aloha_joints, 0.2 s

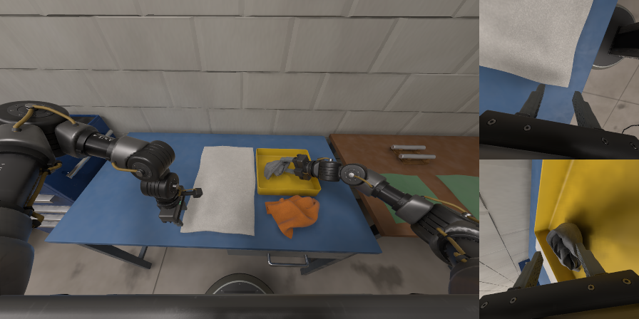R joints 40 46 -56 92 -28 -10 -38, 630 -224 920, 61 58 -55, -32 -45 -83, 60. L joints 91 31 -113 132 -72 -14 98, 370 213 941, 0 0 -100, -100 2 0, 50. Torso joints 821. Base. Head 0 48. Camera 129 0 1516, 67 0 -74, 0 -100 0
[1.589, 0.541, -1.976, 2.305, -1.258, -0.249, 1.704, 0.45, 0.699, 0.811, -0.974, 1.613, -0.487, -0.178, -0.663, 0.54, 0.821, 0.000, 0.000, 0.000, -0.001, 0.837]

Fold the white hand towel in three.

[1.589, 0.542, -1.976, 2.304, -1.258, -0.249, 1.702, 0.45, 0.706, 0.866, -0.969, 1.684, -0.509, -0.187, -0.669, 0.54, 0.821, 0.000, 0.000, 0.000, -0.001, 0.837]
